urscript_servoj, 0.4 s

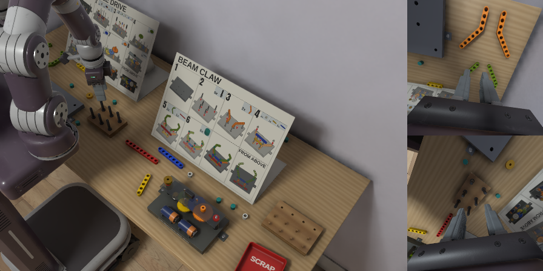R joints -28 8 36 114 0 23 72, 316 -52 137, -1 0 -100, 70 72 -1, 40. L joints 39 8 36 114 0 22 -39, 287 372 136, 0 0 -100, -1 100 0, 23. Torso joints 648. Base. Camera -176 -881 1029, 49 40 -78, 64 -77 0
servoj([-0.4889, 0.1422, 0.6249, 1.9911, 0.0040, 0.3930, 1.2576]) # right
rq_move(145) # right
servoj([0.6808, 0.1407, 0.6291, 1.9852, 0.0049, 0.3897, -0.6797]) # left
rq_move(192) # left
set_torso([0.648])
set_base([0.000, 0.000, 0.0000])

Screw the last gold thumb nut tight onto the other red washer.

servoj([-0.5932, 0.2232, 0.5949, 1.8853, 0.0177, 0.4367, 1.0416]) # right
servoj([0.6810, 0.1413, 0.6290, 1.9848, 0.0061, 0.3905, -0.6810]) # left
set_base([0.000, 0.000, -0.0001])
